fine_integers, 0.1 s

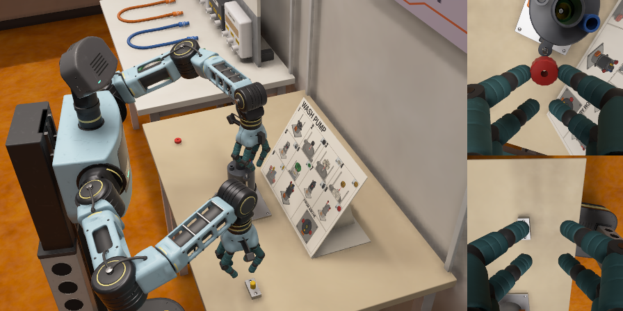R 386 -365 205, 0 0 -100, -99 -17 0, 27, tips 19 -22 131, 19 21 131, -19 21 131, -19 -21 131. L 471 -15 231, -1 0 -100, 82 57 -1, 22, tips 19 18 132, 19 -20 131, -19 -13 130, -19 12 129. Base. Camera 283 -1280 1277, 8 78 -62, 99 -14 -4
38560,-36456,20546,-23988,20249,39,2703,1858,-2189,13088,1857,2134,13106,-1857,2114,13111,-1857,-2121,13111,47082,-1507,23122,-14478,-27760,88,2185,1896,1813,13159,1857,-1992,13119,-1857,-1315,12952,-1857,1168,12917,0,0,0

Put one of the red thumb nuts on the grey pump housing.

38571,-36454,20543,-23984,20244,23,2746,1858,-2200,13093,1857,2210,13099,-1857,2060,13088,-1857,-2096,13103,46928,-1251,21177,-14472,-27754,87,685,1895,1407,13058,1857,-1300,12922,-1857,-1369,13002,-1857,1221,12967,-2,-8,0
